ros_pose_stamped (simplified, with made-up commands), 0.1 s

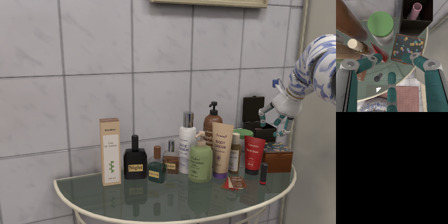R 761 -273 942, 56 -5 -83, -49 -82 -29, 43, tips 0 -30 147, 26 15 147, -26 15 147. Camera -9 441 1238, 89 -38 -25, -39 -92 1
pose: {position: {x: 0.7609, y: -0.2733, z: 0.9419}, orientation: {x: -0.910, y: 0.291, z: -0.288, w: 0.065}}
gripper: {position: 0.0435}
thumb: {thumb_x: 0.0000, thumb_y: -0.0298, thumb_z: 0.1468}
index: {index_x: 0.0260, index_y: 0.0151, index_z: 0.1469}
middle: {middle_x: -0.0256, middle_y: 0.0145, middle_z: 0.1469}

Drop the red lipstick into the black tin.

pose: {position: {x: 0.7067, y: -0.2360, z: 0.9158}, orientation: {x: -0.919, y: 0.276, z: -0.275, w: 0.064}}
gripper: {position: 0.0436}
thumb: {thumb_x: 0.0000, thumb_y: -0.0299, thumb_z: 0.1468}
index: {index_x: 0.0260, index_y: 0.0152, index_z: 0.1469}
middle: {middle_x: -0.0257, middle_y: 0.0145, middle_z: 0.1469}
